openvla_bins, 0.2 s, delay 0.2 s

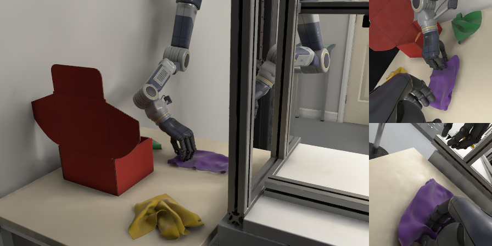R -3 110 1268, 8 94 32, 91 6 -42, 11, tips 16 36 122, 21 61 124, 4 63 125, -12 60 122, -27 62 110. L 196 -4 1224, 3 94 34, 95 -13 28, 30, tips 15 -25 124, 21 -69 125, 4 -69 125, -13 -70 122, -27 -72 109. Base. Camera 549, -3 -94 -34

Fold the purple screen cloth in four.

128 128 128 128 128 128 14 128 129 128 128 127 128 128 127 128 128 127 128 128 127 128 128 128 128 128 128 128 80 128 128 128 128 128 128 128 128 128 128 128 128 128 128 128 128 128 128
